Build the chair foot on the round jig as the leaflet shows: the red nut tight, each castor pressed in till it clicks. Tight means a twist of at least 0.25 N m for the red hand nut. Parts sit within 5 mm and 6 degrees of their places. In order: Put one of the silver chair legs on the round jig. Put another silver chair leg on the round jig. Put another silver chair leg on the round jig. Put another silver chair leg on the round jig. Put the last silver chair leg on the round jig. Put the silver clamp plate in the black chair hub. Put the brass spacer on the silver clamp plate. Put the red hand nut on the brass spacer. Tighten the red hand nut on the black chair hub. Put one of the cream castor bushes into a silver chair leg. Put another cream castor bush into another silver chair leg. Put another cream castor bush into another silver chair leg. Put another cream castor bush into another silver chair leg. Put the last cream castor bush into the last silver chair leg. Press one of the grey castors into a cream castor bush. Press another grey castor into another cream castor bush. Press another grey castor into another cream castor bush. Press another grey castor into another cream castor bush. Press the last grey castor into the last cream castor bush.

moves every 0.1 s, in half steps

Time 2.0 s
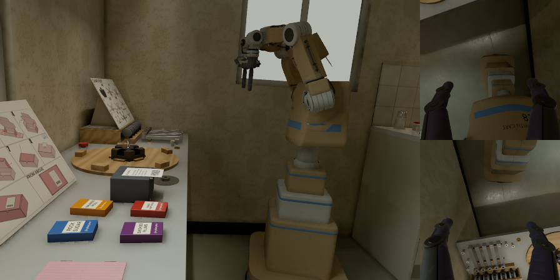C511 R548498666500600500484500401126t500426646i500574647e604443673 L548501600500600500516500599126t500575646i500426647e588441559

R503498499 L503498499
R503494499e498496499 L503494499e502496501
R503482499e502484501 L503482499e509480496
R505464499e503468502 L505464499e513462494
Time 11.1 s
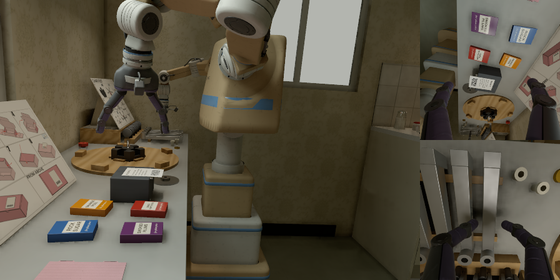C511 R434569659500600500508500400040t500471646i500528646e482477651 L457528411489595529406500465126t500575646i500426647e514467372

R503496499
hold
hold
R503518499
R503540499
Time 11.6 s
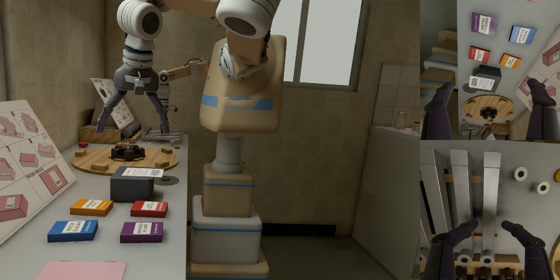C511 R434571658500600500508500400040t500471646i500528646e482478650 L457528411489595529406500465126t500575646i500426647e514467372

R502546501500502500500e487526495 Le497498501
R502538501e491526495
R503520499
R501504498
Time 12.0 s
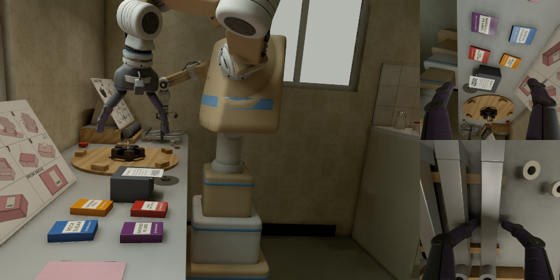C511 R434579659501600500507500400040t500472646i500528646e480482650 L457528411489595529406500465126t500575646i500426647e514467372

hold
Rt500506500i500495500
Rt500512500i500489500
Rt500511500i500489500
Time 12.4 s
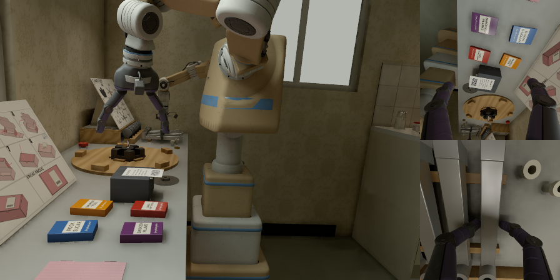C511 R434579659500600500507500400027t500479646i500522647e480482650 L457528411489595529406500465126t500575646i500426647e514467372

Rt500507498i500489497
Rt500518491i500473487
Rt500529484i500458474
Rt500531482i500456472
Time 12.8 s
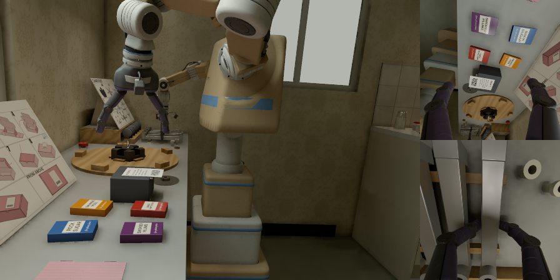C511 R434579659500600500507500400023t500480645i500520646e480482650 L457528411489595529406500465126t500575646i500426647e514467372

Rt500533482i500455471
hold
Ri500454471
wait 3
R503494499
hold
hold
R501494498
hold
hold
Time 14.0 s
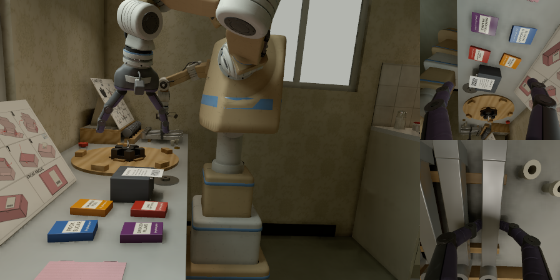C511 R434579659500600500507500400023t500481645i500520646e480482650 L457528411489595529406500465126t500575646i500426647e514467372

R503460499
R500428493500504500500
R487414463500520500500
R471414430500536500500
